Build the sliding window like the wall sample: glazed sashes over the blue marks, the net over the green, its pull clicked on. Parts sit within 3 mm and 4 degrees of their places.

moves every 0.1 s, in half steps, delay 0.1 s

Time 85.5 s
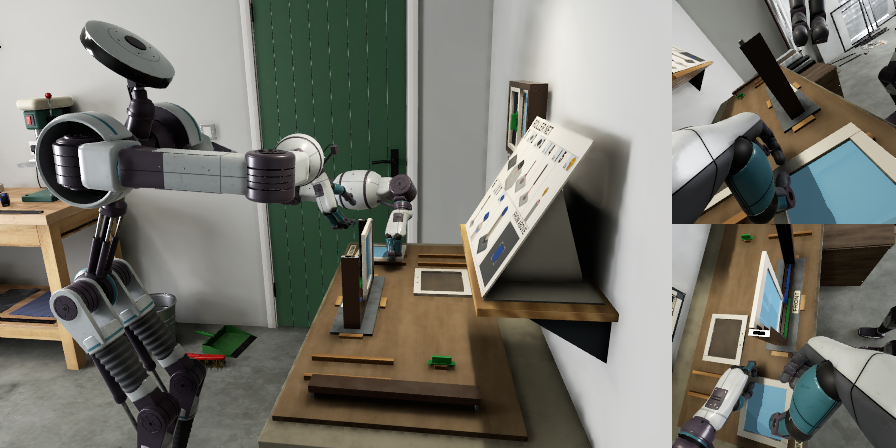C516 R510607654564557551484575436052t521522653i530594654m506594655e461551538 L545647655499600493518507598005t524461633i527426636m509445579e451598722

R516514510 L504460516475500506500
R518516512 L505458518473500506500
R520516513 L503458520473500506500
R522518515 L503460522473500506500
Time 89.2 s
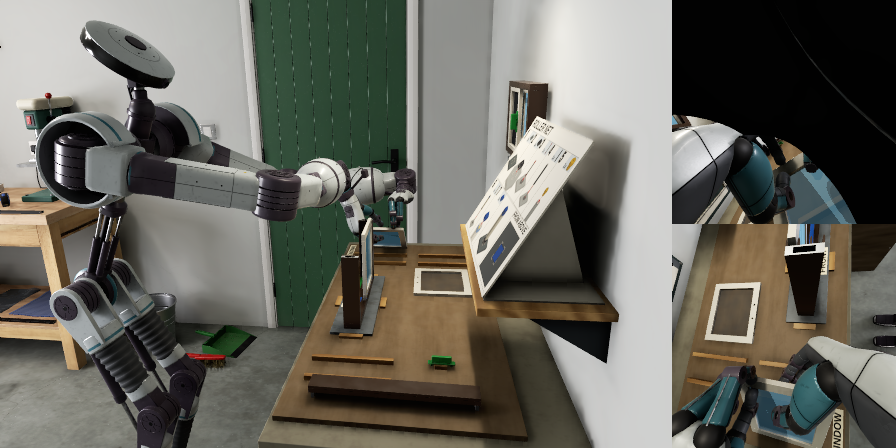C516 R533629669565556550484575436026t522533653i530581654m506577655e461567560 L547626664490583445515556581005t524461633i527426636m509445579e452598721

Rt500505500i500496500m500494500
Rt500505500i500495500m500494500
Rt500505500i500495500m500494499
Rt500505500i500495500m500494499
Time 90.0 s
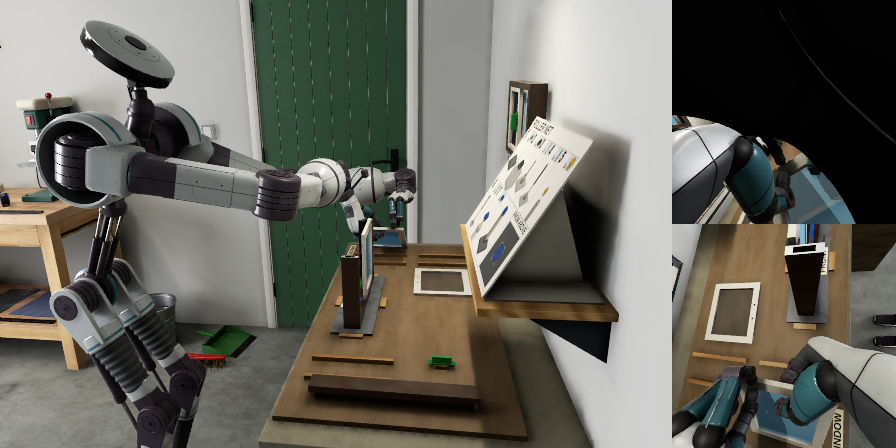C516 R533629669565556550484575436004t521545653i530570655m506570654e461567560 L547626664490583445515556581005t524461633i527426636m509445579e452598721

Rt500505500
Ri500498500
Rt501512495i499491496m500496498
Rt503525489i499482492m500492496
Rt504534483i499476488m500489494
Rt504532484m501490495
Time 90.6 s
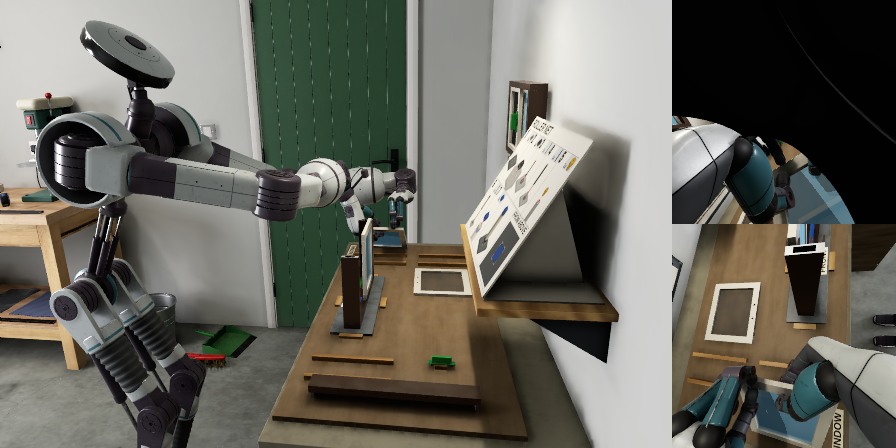C516 R534629669565556550484576436000t521550653i530568654m506568653e461567560 L547626664490583445515556581005t524461633i527426636m509445579e452598721

Rt504532485m501490495 Lt501493497i500506497
Rt504529487i500479491m501491496 Lt500498499i500502499
Rt503522491i500483493m500493497 Lt500501500i500499500
Rt503523490
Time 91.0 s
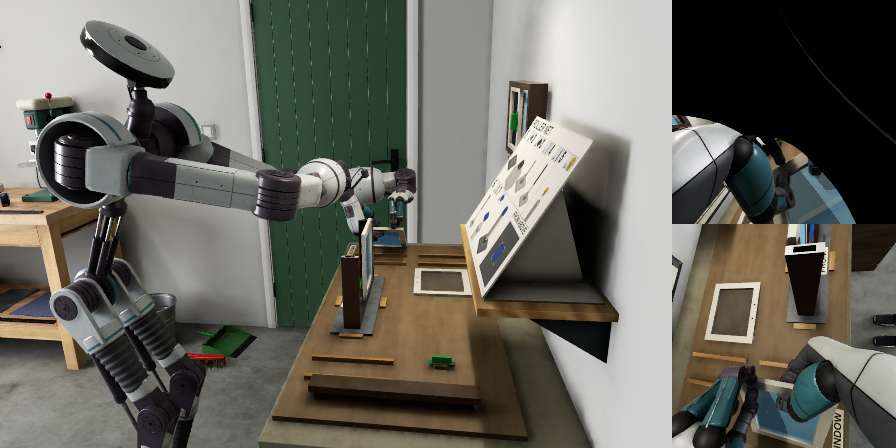C516 R533629670565557550484576437000t523550653i534567654m506568653e461567560 L547625664490583445515556581005t524461633i527426636m509445579e452598721

Rt501527488i494481492m500492497 Lt500502500i500499500
Rt502529487i497479490m501491496 Lt500502500i500499500
Lt500504500i500497500
Rt503528487 Lt500506501i499491500m500501504
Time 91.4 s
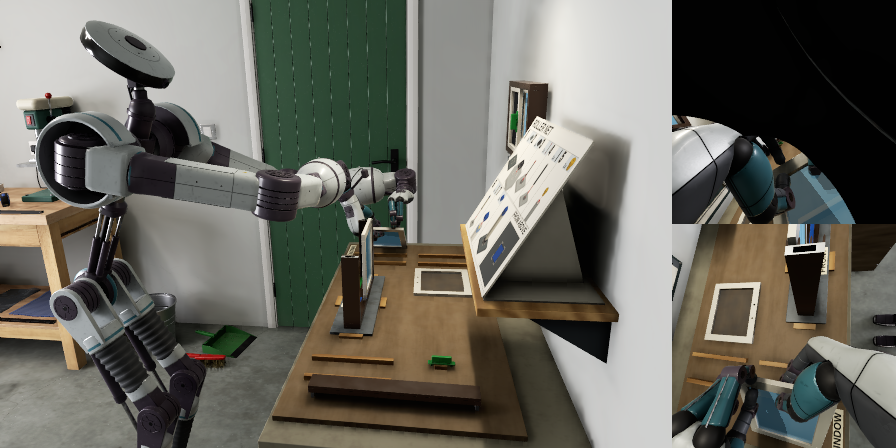C516 R533629669565556550484576437000t522551652i529567654m506568654e461567560 L547626664490583445515556581008t524462633i527424636m509445579e452598721

Rt502522491i500483493m500492497 Lt500509502i498489500m500501508
Rm500493497 Lt500508500m500502509
Lt500506499i499496499m500500508
Rt503525489i498481492m500492496 Lt501504499m500500506
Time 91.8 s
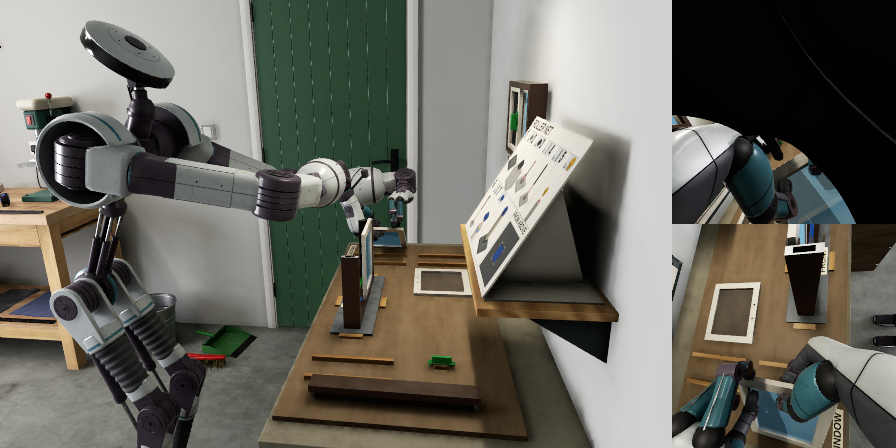C516 R533629669565556550484576437000t522550652i531568655m506568654e461567560 L547626664490583445515556581021t524471634i525414636m509447587e452598721

Rt503529487i498479490m500490495 L500498502t501500500m500499504
Rt504532485i499477489m500489495 L501484510t500498500
R500498500t504529487i500478490m501490495 L505470520
R500490502496500501500t503523491i501483493m501493497 L506460527m500500501
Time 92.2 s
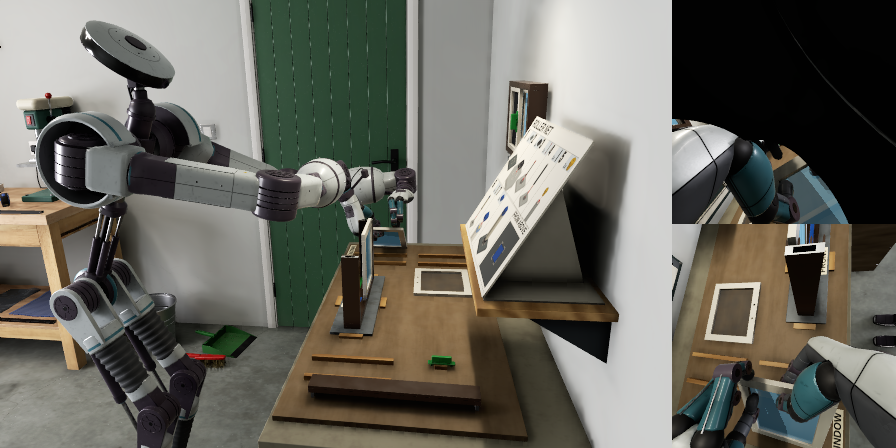C516 R534629669565556550484575436000t520550652i527567654m505568654e461567560 L548622667490583445515556581022t524471633i525413635m509446592e452596722

R501480504492500501500t504522491i502484493 L504454530
R499458506486500502500 L505448534
R497436507478500503500t502522491 L507444537
R484428502474494502500t503526489i499482492m501491495 L513444536500498500500
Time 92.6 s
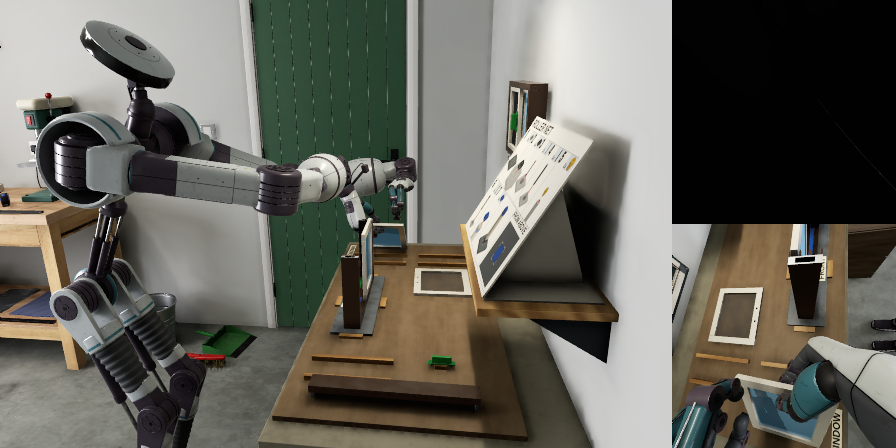C516 R533623670565561546483570431000t521550653i530567654m506569654e462560566 L549613673490583445515556581021t524471633i525413635m509446593e454591724

R470434490474486500500t503529487i498480491m501489494 L514454530498494498500
R454444472477478495500t504532485i498478490m501488494 L517464522497492496500e504478512
R444452460479472493500m500488494 L520470515497490496500
R441458452479470493500 L520472511496488499500
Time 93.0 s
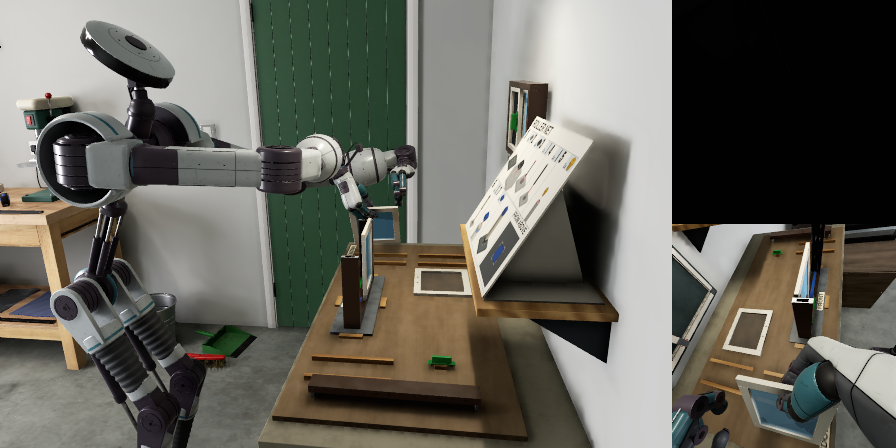C516 R526610667560568542493556418000t519550652i526567654m507568654e463548561 L553604679494582443512557581021t524471633i525413635m509446593e455586726

R440462450479468495500 L515480508496488499500
R446462449479468495500 L511482508498488498500
R450464447479468495500 L509484507498488498500
R452468444479468497500 L504488501498488500500
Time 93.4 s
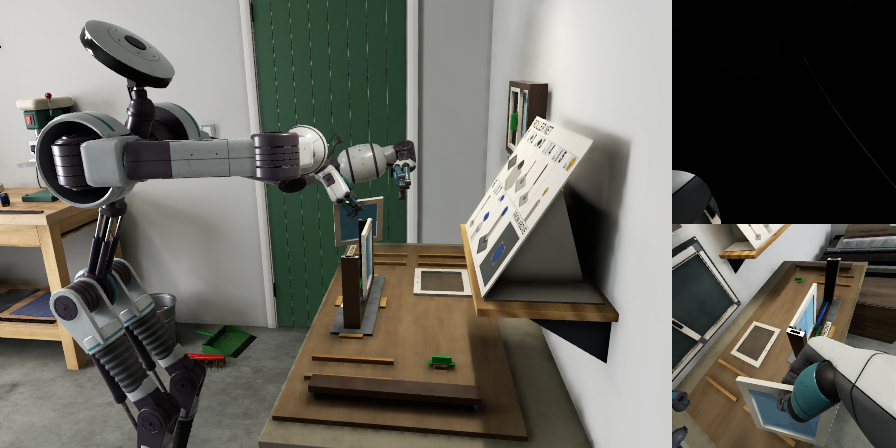C516 R513601656554572544516542411000t519550652i526567654m506568654e463537547 L556599681499581441505559580021t524471633i525413635m509446593e453586728

R455470440479468497500 L501492496498488500500
R461472437479468497500 L497494494500486500500
R462476435480468499500 L495496495500486500500
R466478434482468499500 L491498491500486500500
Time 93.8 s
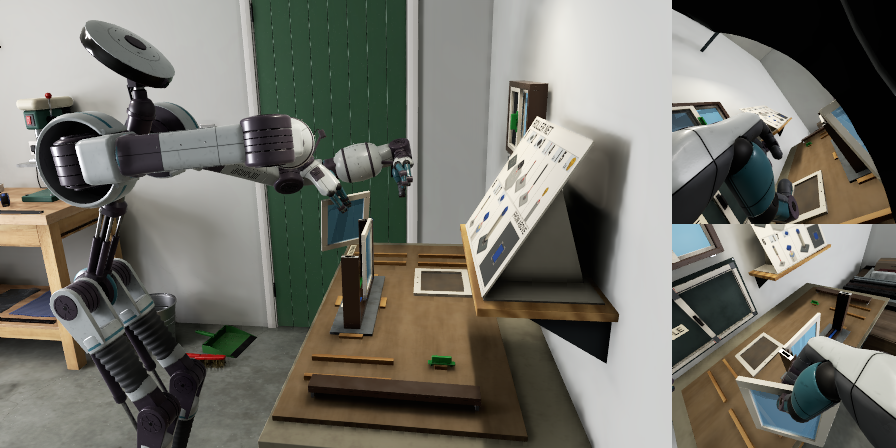C516 R503595643545577544539528412000t519550652i526567654m506568654e460527533 L557597680505580441497559580021t524471633i525413635m509446593e449589733

R470480432482466499500 L488500488498488500500
R473482427482466499500 L484504484500486500500
R477484426482466501500 L481506480500486500500
R483488424484466500500 L477508477500486500500e454520535
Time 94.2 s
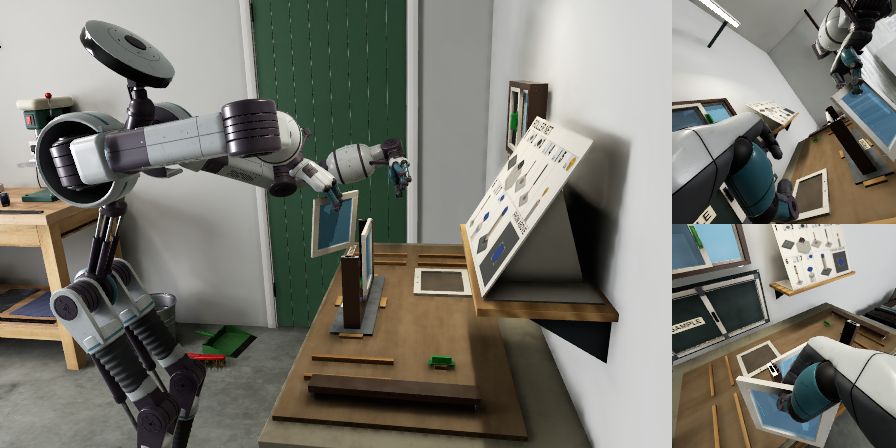C516 R496591628535583543560515422000t519550652i526567654m506568654e452519514 L554597677511581442489559580021t524471633i525413635m509446593e441594738

R487492421484466500500e448474406 L474508475500484498500e451520535
R493496420486466498500e442478405 L469512468497484496500e446524532
R499496419488466498500e435486402 L465512465497484494500
R506506414488464500500e429498399 L460518457497482490500
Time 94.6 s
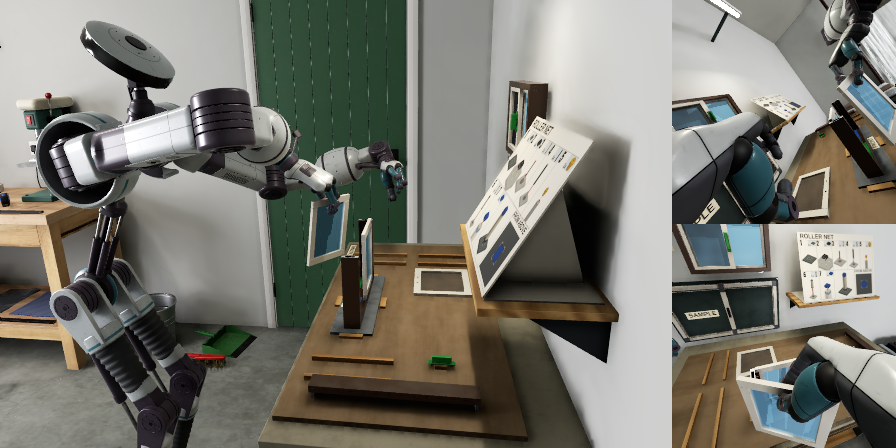C516 R493590611525588541579506439000t519550652i526567654m506568654e440515493 L549599671519580443481560578021t524471633i525413635m509446593e430598746

R514510411490464497500e423506402 L457516452496482486500
R526516411493464495500e420516404 L450518445493482483500
R534522416497466494500e423524416 L449514441489480477500
R538528430501472494500e438528436 L451518442488482475500
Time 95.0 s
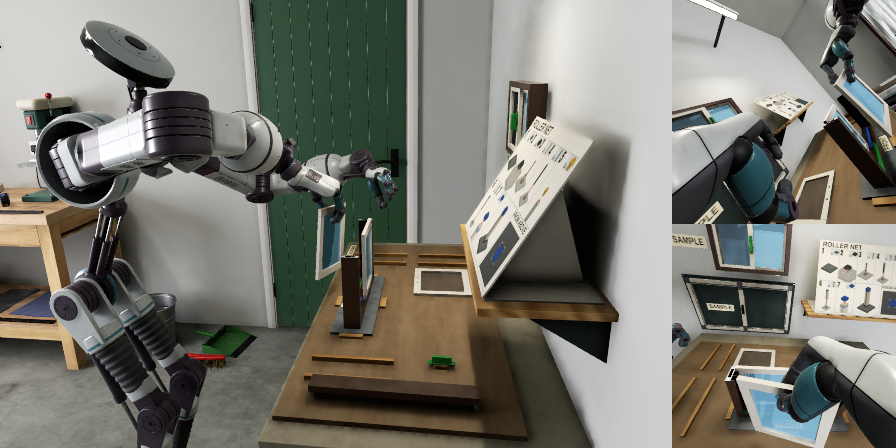C516 R497594592516590540593500462000t519550652i526567654m506568654e424518473 L539603661536576445477564573021t524471633i525413635m509446593e414605752

R541524446503478492500 L460512449488486475500
R537522462503484492500 L470508462489488479500
R531520473503490493500 L480506471490492483500
R522514483503494495500 L485504480492494487500
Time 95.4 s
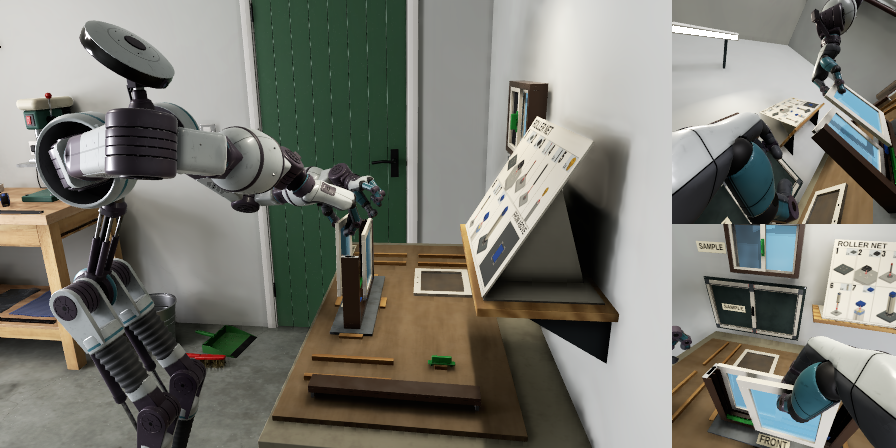C516 R504599581514589543597496477000t519550652i526567654m506568654e416523466 L532604651553564444480573565021t524471633i525413635m509446593e403615750

R513508490504496497500 L490504487495496491500
R507502495502498498500 L495500493
R504500497 L497500494498500498500
R502500500
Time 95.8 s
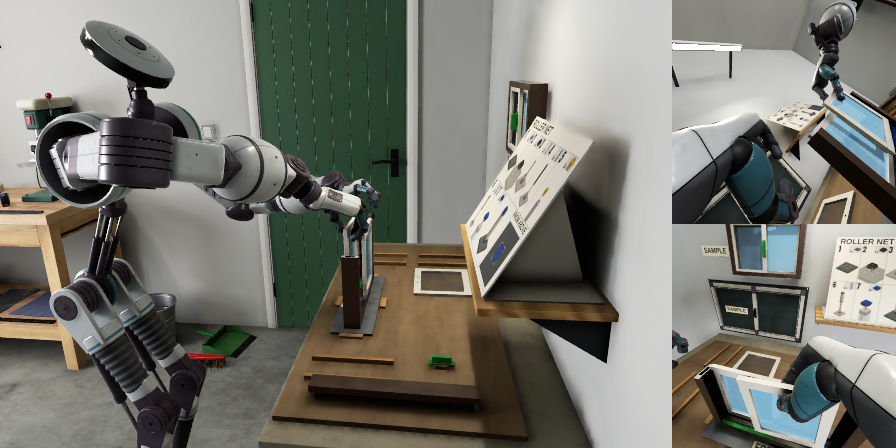C516 R507601579514588545598494480000t519550652i526567654m506568654e415525465 L531604648558559444483576562021t524471633i525413635m509446593e401619747

Ri503477489
R500500500 L500500500
hold
hold
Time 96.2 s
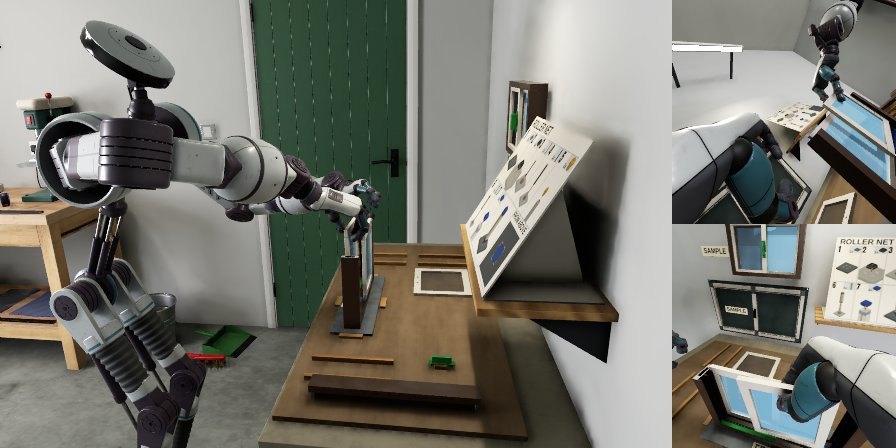C516 R507601579515588545598494480000t519550652i526567654m506568654e415525465 L530604648558558443483577562021t524471633i525413635m509446593e401619747

R509502491502500502500
R516504484
R517508479503500504500
R516510482503500504500
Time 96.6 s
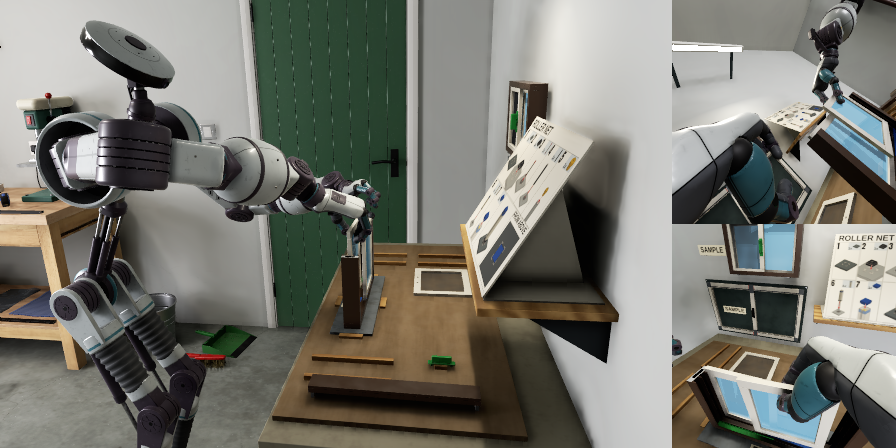C516 R510602576513587547598497480000t519550652i526567654m506568653e414526464 L530604648558558443483577562021t524471633i525413635m509446593e401619747

R510510484502500502500
R503510490
R499508494
hold
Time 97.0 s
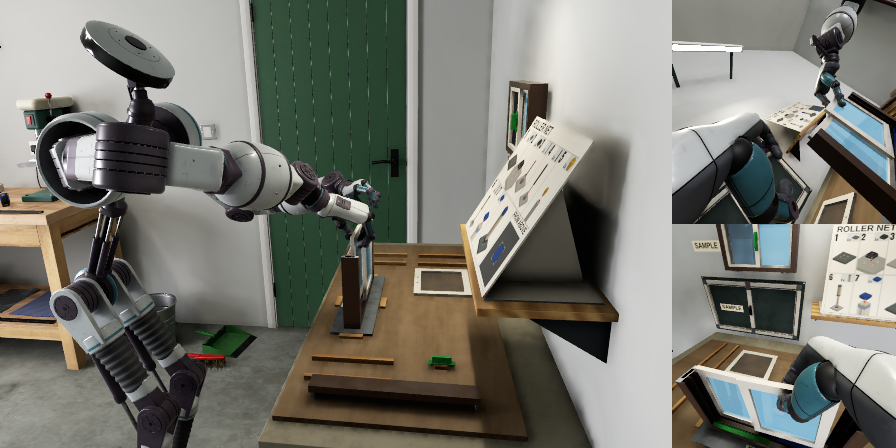C516 R511604574512587547598497480000t519550652i526567654m506568654e413527463 L530604648558558443483577562021t524471633i525413635m509446593e401619747

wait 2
R500500500
R498506498
R498510498500502500500e502498502
R498510498e502498502
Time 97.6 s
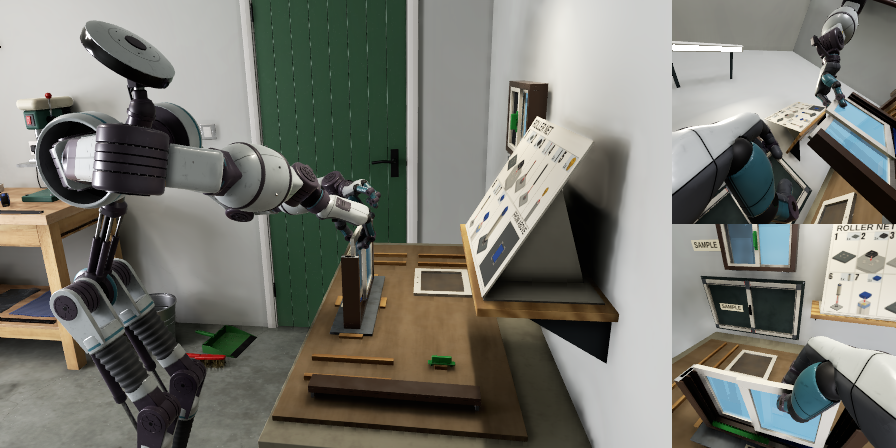C516 R511605574512587547598497479000t519550652i526567654m506568654e413527463 L530604648558558443483577562021t524471633i525413635m509446593e401619747

R498508498e500502500
R497510496e498504498
R499510494e498506498
R501506492e498504498
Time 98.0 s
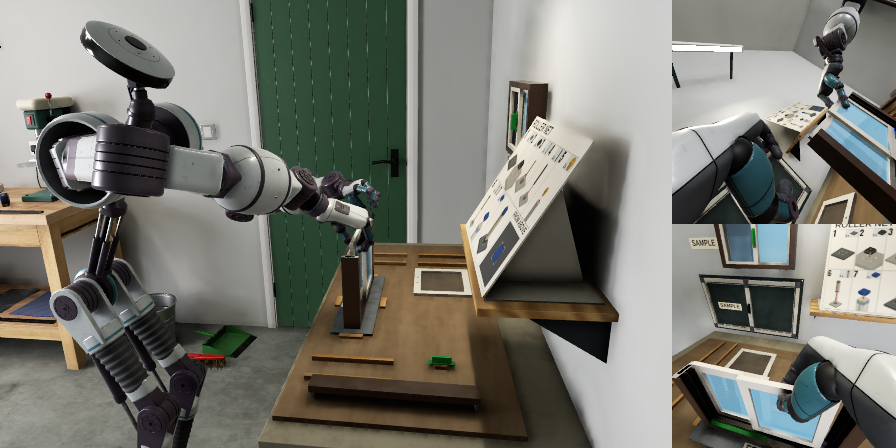C516 R510608573513587547598497479000t519550652i526567654m506568654e413528463 L530604648558558443483577562021t524471633i525413635m509446593e401619747

R499500490e493500495
R496498488e489500492
R498496488
R498500488
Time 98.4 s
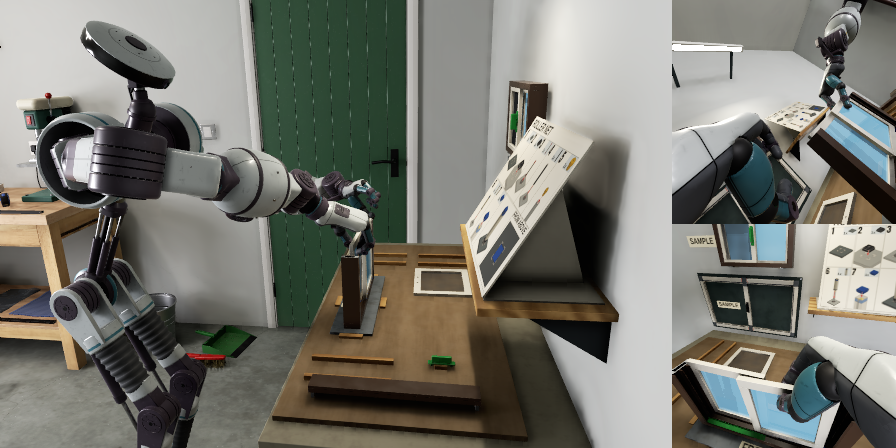C516 R510608571513587547598497479000t519550652i526567654m506568654e411528462 L530604648558558443483577562021t524471633i525413635m509446593e401619747

R498502488502500500500
R498504488504500499500
R496504488506500499500
R496504488506500499500
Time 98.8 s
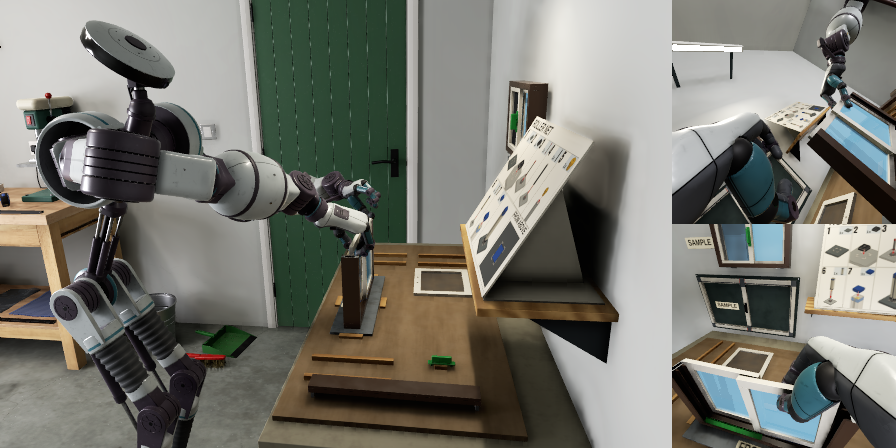C516 R510609568513586549598497479000t519550652i526567654m506568654e409530460 L530604648558558443483577562021t524471633i525413635m509446593e401619747

R499504490506500499500
R499506492506500499500
R499508492
hold
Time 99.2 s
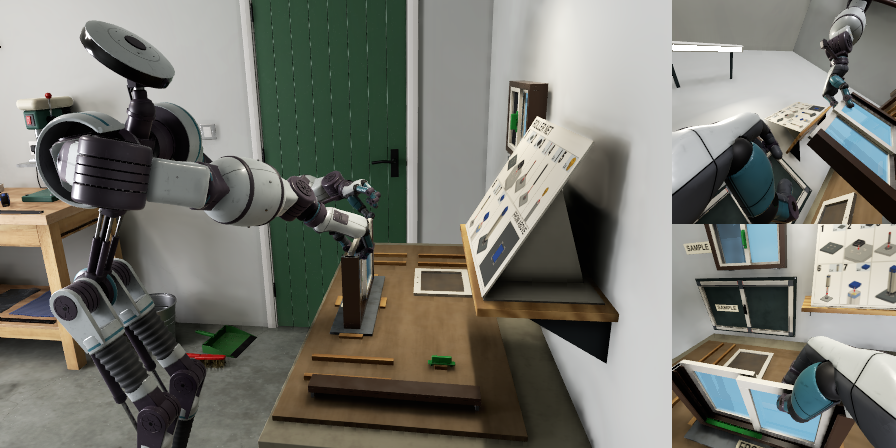C516 R509610566514584553598498479000t519550652i526567654m506568654e406532458 L530604648558558443483577562021t524471633i525413635m509446593e401619747

hold
hold
R500500500
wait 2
R500500500
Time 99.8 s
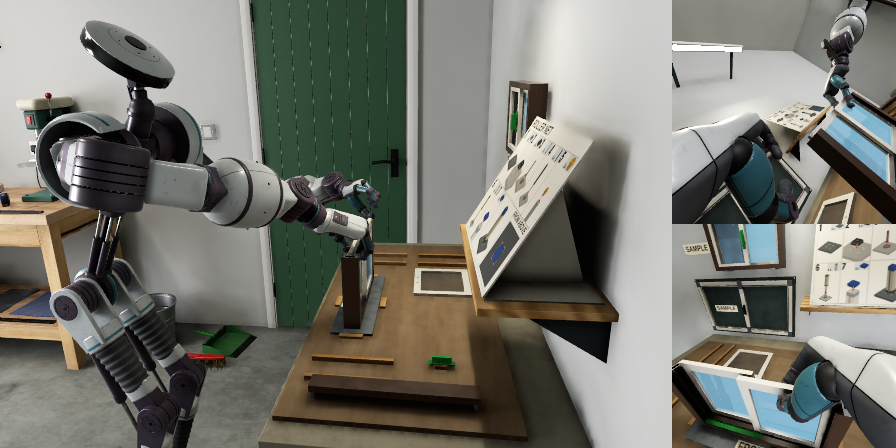C516 R509610566514584553598498479000t519550652i526567654m506568654e406532458 L530604648558558443483577562021t524471633i525413635m509446593e401619747

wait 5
Rt504521492i503483493m500493497
Rt501505499i501496499m500498500
Rt500499500i499500500m500501500
Ri498501500
Rt499500499m500501499
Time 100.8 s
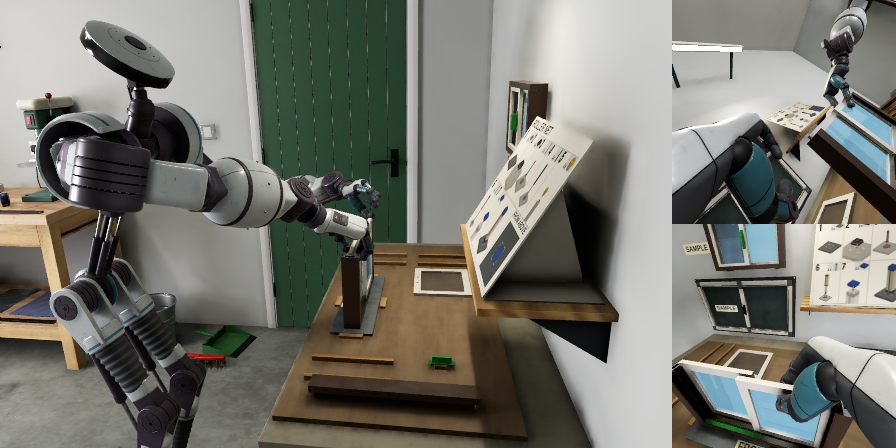C516 R509610566514584553598498479000t520548653i527568655m505569654e406532458 L530604648558558443483577562021t524471633i525413635m509446593e401619747

Rt500500499i499501499
Rt500497499i499503499m500504499
Rt501492500i500509499m500508500
Rt501488501i502512500m500511501
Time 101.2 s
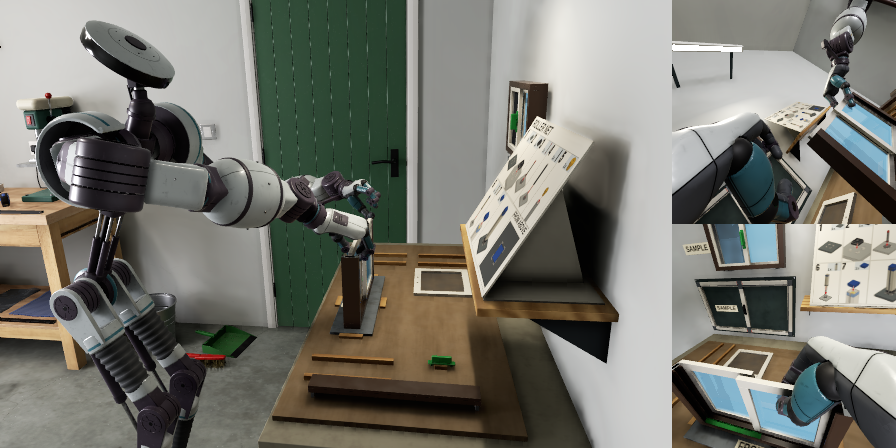C516 R509610566514584553598498479007t520545652i526572653m505573653e406532458 L530604648558558443483577562021t524471633i525413635m509446593e401619747

Rt501489501i503511501m500510501
hold
Rt501497500
Ri501500500
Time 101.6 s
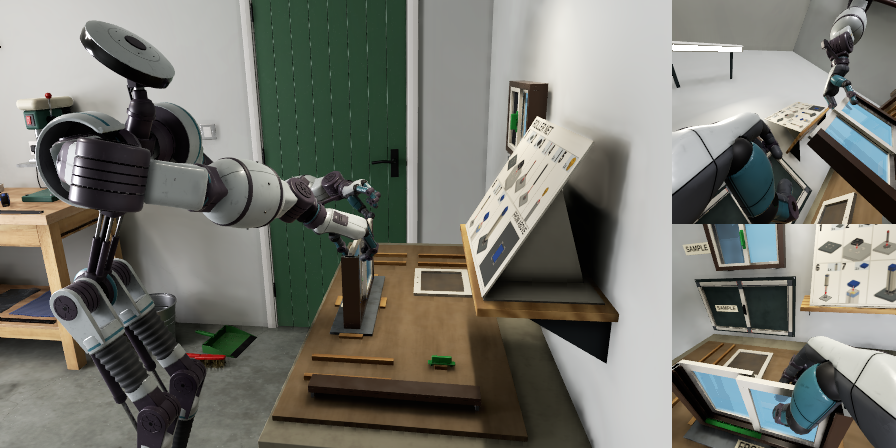C516 R509610566514584553598498479028t521534653i529582654m505583654e406532458 L530604648558558443483577562021t524471633i525413635m509446593e401619747

Ri501500500
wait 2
Lt500500501i500499501
Lt501504507i499493509m500500508
Lt500517517i500479518m498490533
Lt500530519i502466517m497458555
Lt500534512i504471509m497429550
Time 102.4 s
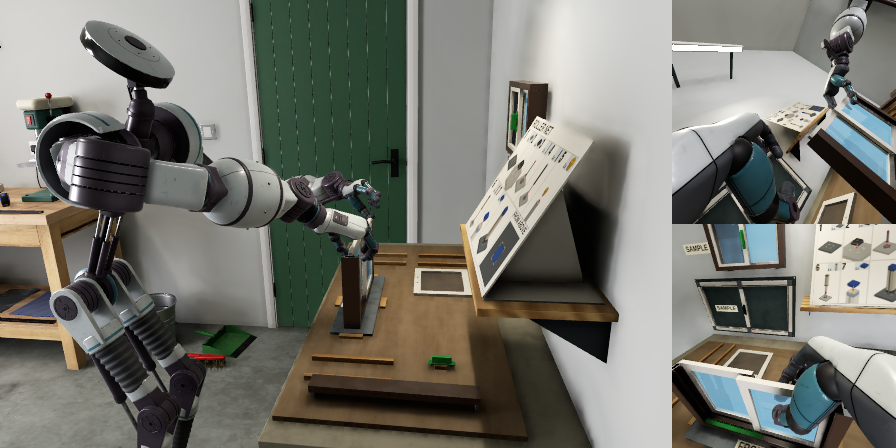C516 R509610566514584553598498479028t521534653i530582654m505583654e406532458 L530604648558558443483577562053t524487650i525391653m507436627e401619747

Lt499525503i505480501m499436527
Lt497512499
Lt497506498i502496499m501486499
hold
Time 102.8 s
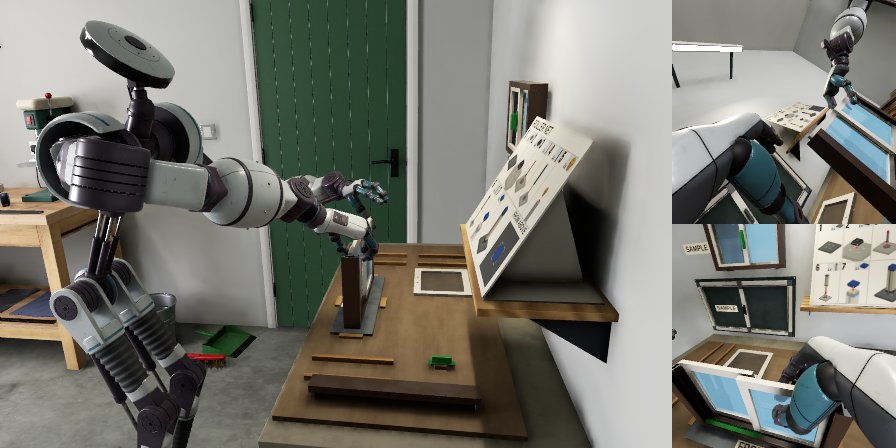C516 R509610566514584553598498479028t521534653i530582654m505583654e406532458 L530604648558558443483577562119t523511653i529371654m506373655e401619747

hold
R497490492 Lt500493501i500506501m500505500
R496480484 Lt500489501i500510501m500509500
R495470480 Lt500487501i500512501m500512500
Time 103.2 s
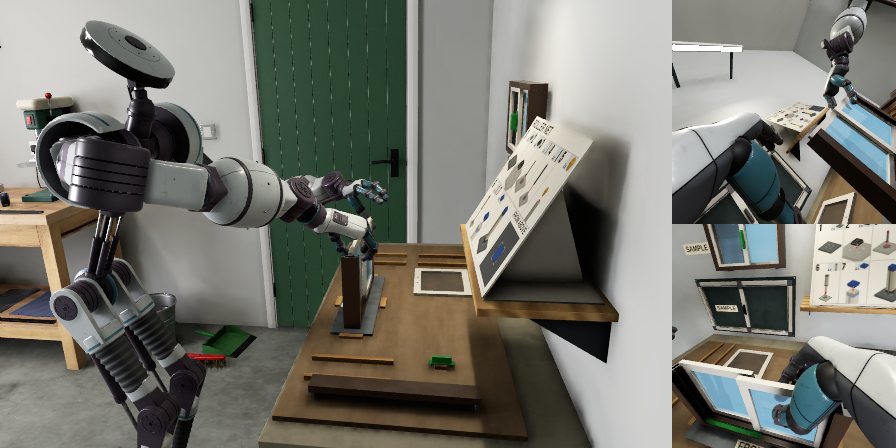C516 R509608565514584553598498479028t521534653i530582654m505583654e404531457 L530604648558558443483577562111t522507653i530377654m506375654e401619747

R495464477 Lt500489500i500511500m500511500
R492460475 Lt500489500i500510500m500511500
R492458475 Lt500489500i500510500m500511500
R495464477e474476490 Lt500489500i500510500m500511500
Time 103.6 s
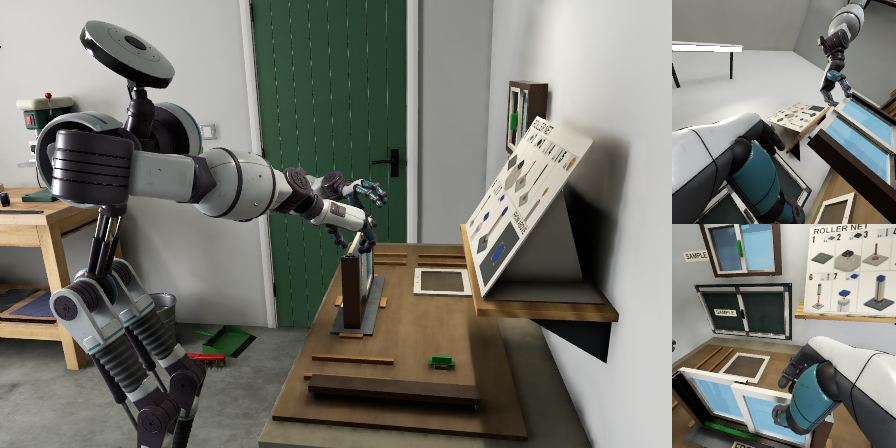C516 R507601560514584553598498479028t521534653i530582654m505583654e398527454 L530604648558558443483577562087t522495653i530389655m506387654e401619747

R497474482e481476493 Lt500489500i500511500m500511500
R499486490 Lt500489500i500511500m500511500
Lt500490500i500511500m500511500
Lt500491500i500511500m500511500
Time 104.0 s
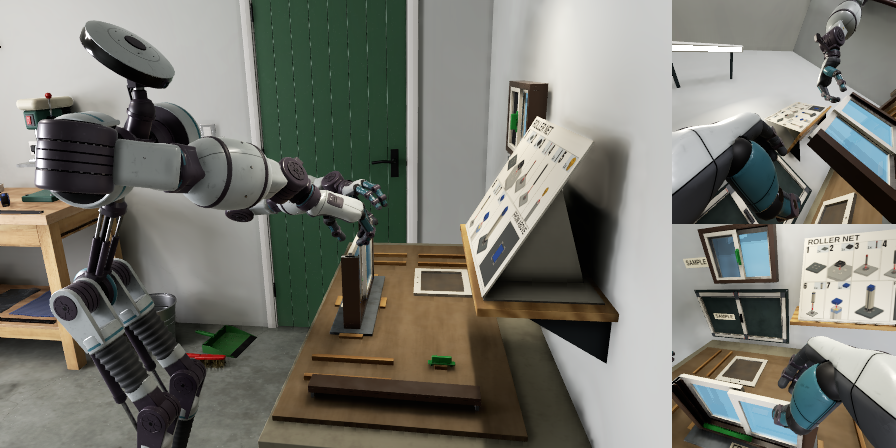C516 R507596557514584553598498479028t521534653i530582654m505583654e396524453 L530604648558558443483577562060t522481653i530402655m506401654e401619747

Lt500491500i500511500m500511500
Lt500491500i500505500m500510500
Lt500493500i500505500m500504500e501494504
Lt500498500i500503500m500503500e503474522
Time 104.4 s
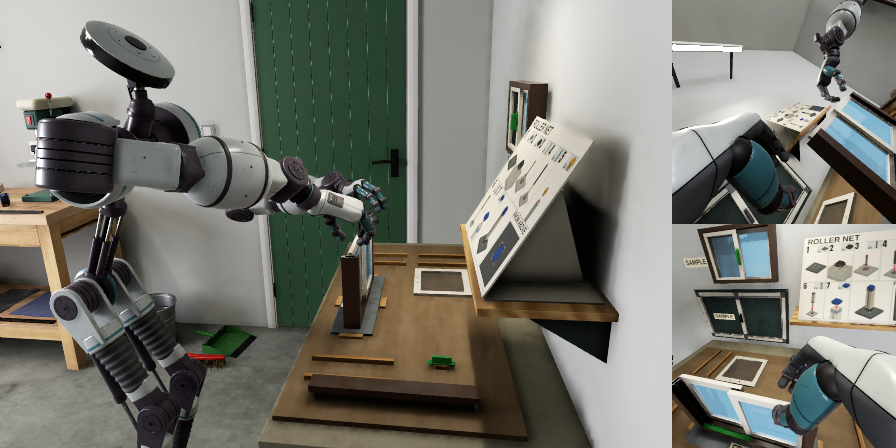C516 R507596557514584553598498479028t521534653i530582654m505583654e396524453 L530604648558558443483577562037t522471653i529413655m506414654e401619747

Lt500502500i500501500m500499500e507454535
Lt500498500i500503500m500502500e510448539
Lt500499500i500501500e509450535
Lt500497500i500502500m500501500e508456529
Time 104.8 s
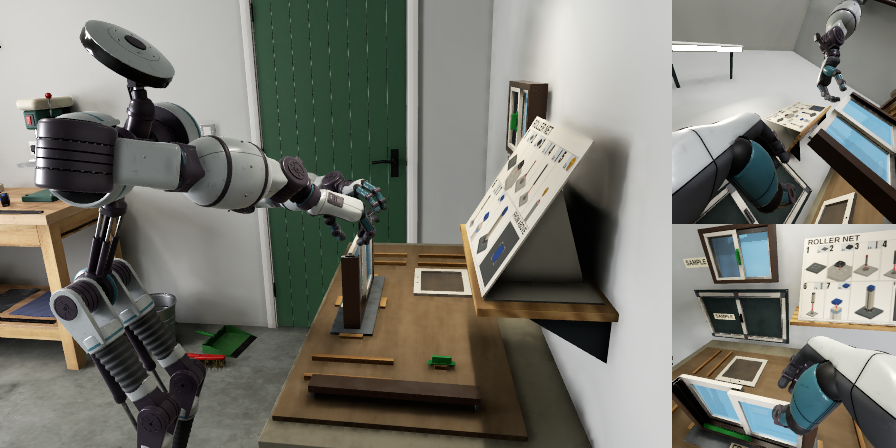C516 R507596557514584553598498479028t521534653i530582654m505583654e396524453 L530604648558558443483577562032t522469653i529417655m506416654e403608755

L500500500t500499500i500499500e510458525
Le507472517
hold
hold
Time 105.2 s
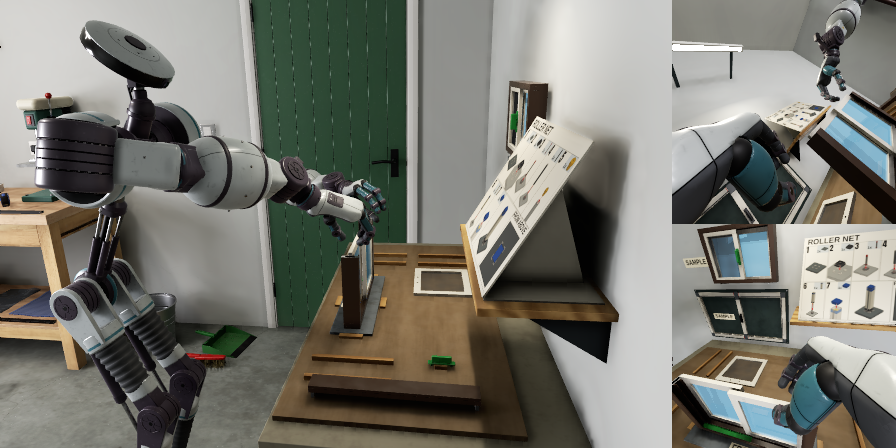C516 R507596557514584553598498479028t521534653i530582654m505583654e396524453 L530605648558558443483577562032t522468653i529416655m506416654e404602759

R495496495502500498500 L505492491494504501500
R488492490501498496500 L509482480488508504500i500501500
R481486480501498494500 L513472466483514507500
R476480475501498494500 L518462453479518507500
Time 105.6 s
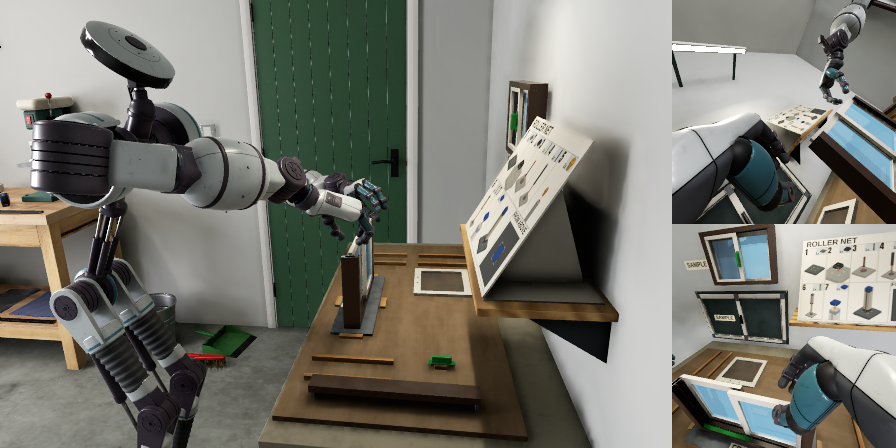C516 R505594555516583553598495479028t521534653i530582654m505583654e392525451 L532601643553555436485581557032t522468653i529416655m506416654e408607754

R471478468501498494500 L517450437479518507500e555528446
R467476468501498492500 L514440425481518509500e564512450
R465476469501498494500 L506434418485516508500e565496458
R466478473501500496500 L500438417491514507500e562486467
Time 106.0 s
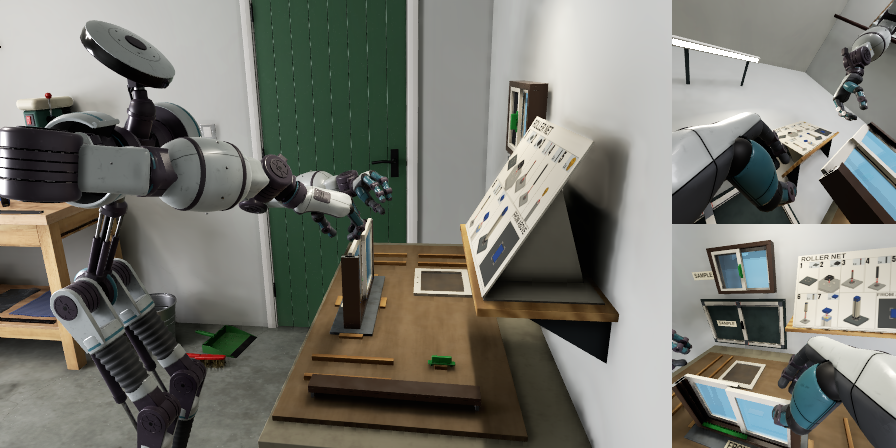C516 R499589549519582554598490480028t521534653i530582654m505583654e379526446 L534590629541548423487587547031t522468653i529417655m506416654e421611743

R472476476 L497438424497510505500e560472479
R475484481 L496452430501506504500e553466486
R482486486500498500500 L495462448503504504500e539468492
R487490492 L495472466502504502500e525476494
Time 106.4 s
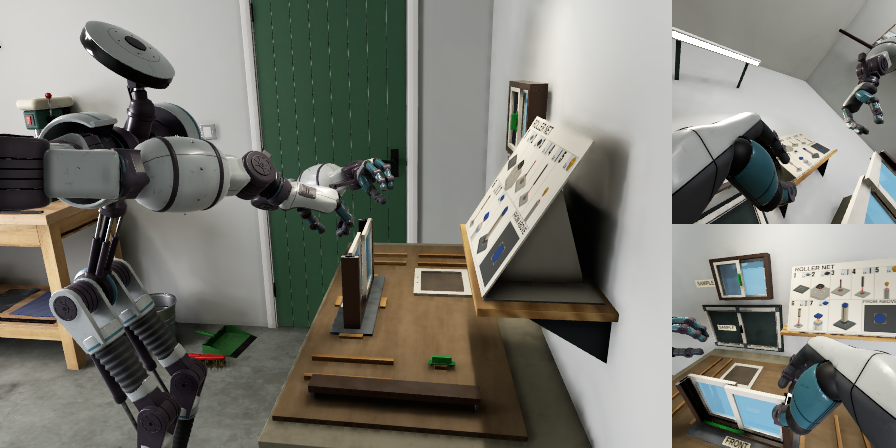C516 R493585544521581554597489480028t521534653i530582654m505583654e370527444 L533578613534548419487587547031t522468653i529417655m506416654e432604739

R493498497500500500500 L497488482e512488498
hold
hold
L500502502
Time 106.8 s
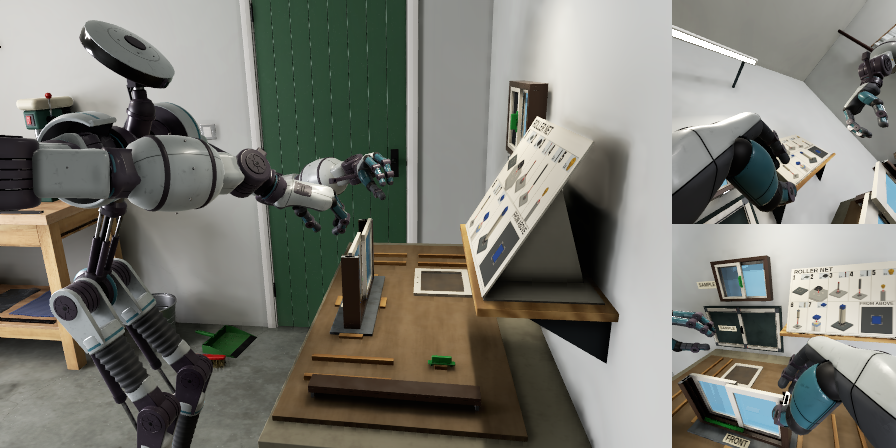C516 R492584543521581554597488480028t521534653i530582654m505583654e369527444 L533575609533549419487587548031t522468653i529417655m506416654e434602739

B501500500
B509500500
B522500501
B537501501
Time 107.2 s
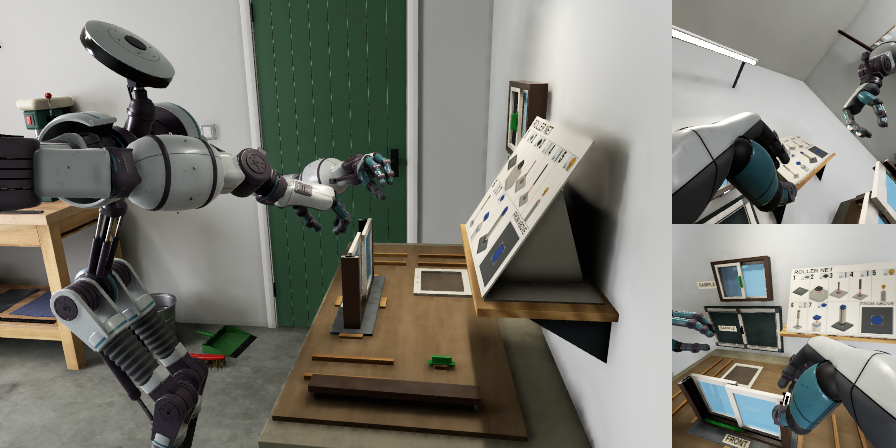C516 R494583543521581554597488480028t521534653i530582654m505583654e373527443 L535574609533549419487587547031t522468653i529417655m506416654e438602738

B549501502
B556501502
B556501502
B550501501
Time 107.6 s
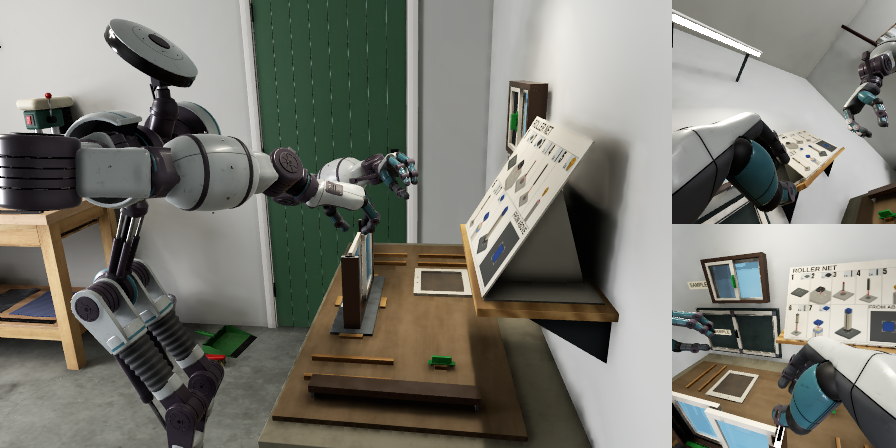C516 R516584540520582554598489481028t521534653i530582654m505583654e397527439 L557576607533549420486587547031t522468653i529417655m506416654e459602735

B538501501
B524501501
hold
hold
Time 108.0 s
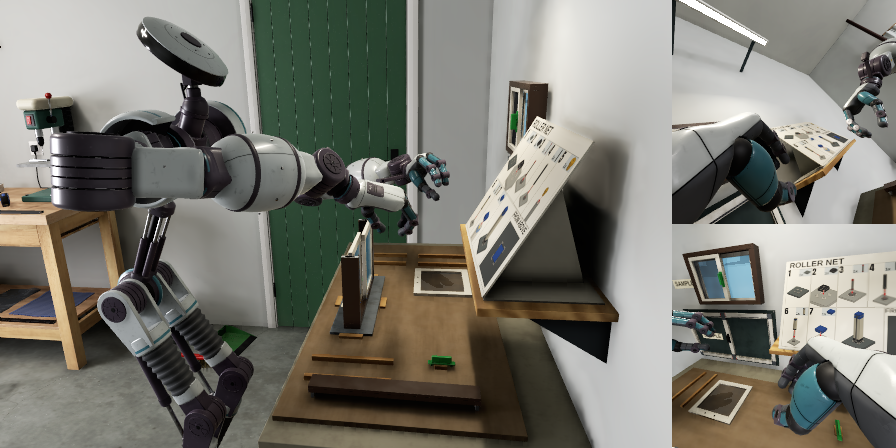C516 R532585539519582554598489481028t521534653i530582654m505583654e409527438 L572576605533549420486587547031t522468653i529417655m506416654e471602733

hold
hold
hold
hold
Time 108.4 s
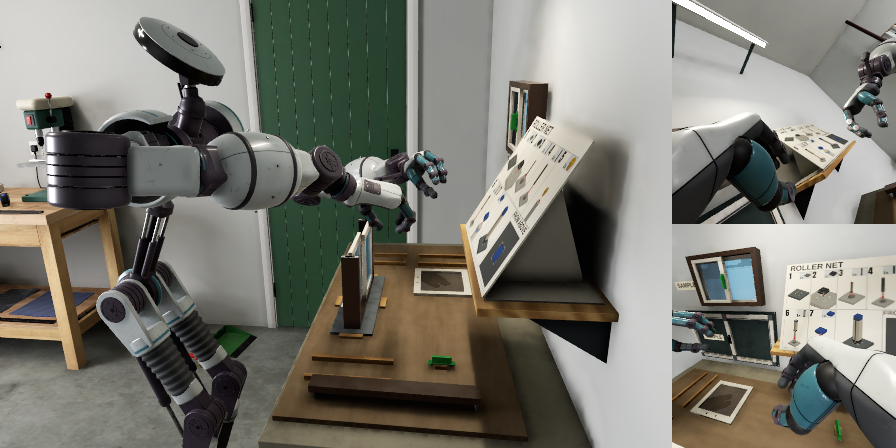C516 R529584539520581554598488481028t521534653i530582654m505583654e408527438 L570575605534549420486587547031t522468653i529417655m506416654e470602734

hold
hold
hold
hold
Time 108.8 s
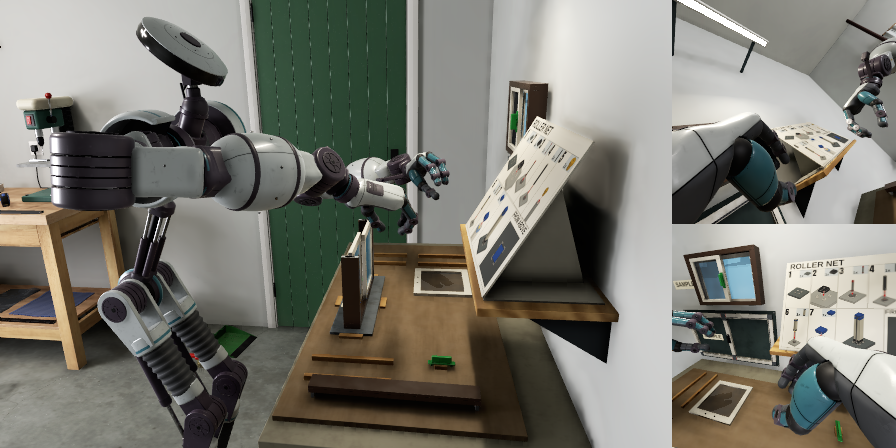C516 R530584539520581554598488481028t521534653i530582654m505583654e409527438 L571576605533549420486587547031t522468653i529417655m506416654e470602734

R497498494 L499492482502500502500
R493494491 L497484462506502501500
R486488484500502500500 L491470439510504503500
R479486479500502502500 L487464421515504504500
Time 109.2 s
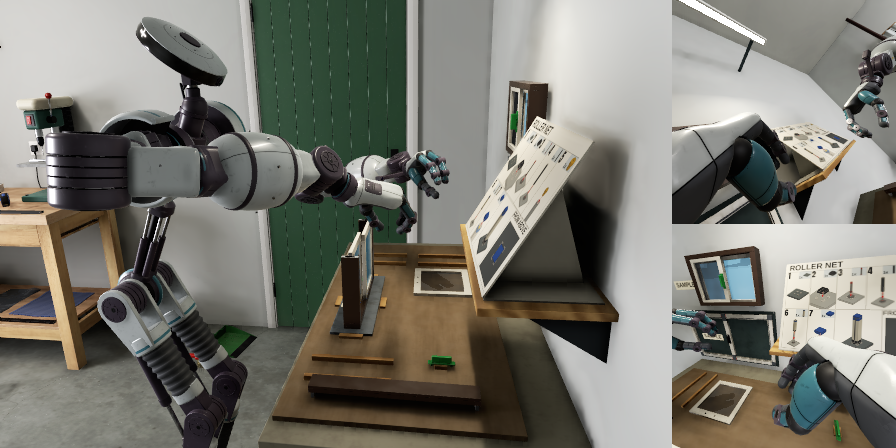C516 R529583538520582554598488481028t521534653i530582654m505583654e406527437 L570573600532552421486585550031t522468653i529417655m506416654e476596733

R475482479498502502500 L480460406519504503500e570410482
R473482482 L478466400523504503500e572422465
R476482485499500504500 L477476396527504502500e573440445
R478484487 L475488393531504504500e573444433
